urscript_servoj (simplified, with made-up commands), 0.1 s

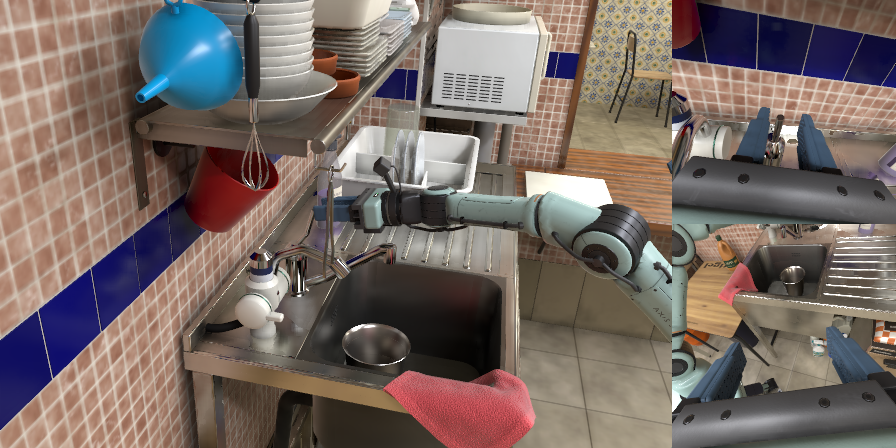R joints -28 -21 -11 105 24 65 117, 264 -88 505, 27 78 -57, 93 -35 -5, 94. L joints 15 27 -2 63 71 -24 97, 596 548 427, 75 64 -19, 65 -76 -3, 34. Torso joints 290. Camera -344 1095 917, 77 -47 -43, -51 -86 3
right: servoj([-0.4958, -0.3586, -0.1852, 1.8256, 0.4115, 1.1389, 2.0453])
right: rq_move(0)
left: servoj([0.2625, 0.4728, -0.0433, 1.0992, 1.2319, -0.4108, 1.6963])
left: rq_move(162)
set_torso([0.290])

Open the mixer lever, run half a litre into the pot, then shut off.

left: servoj([0.2922, 0.5723, -0.0367, 0.9331, 1.3720, -0.3716, 1.5461])
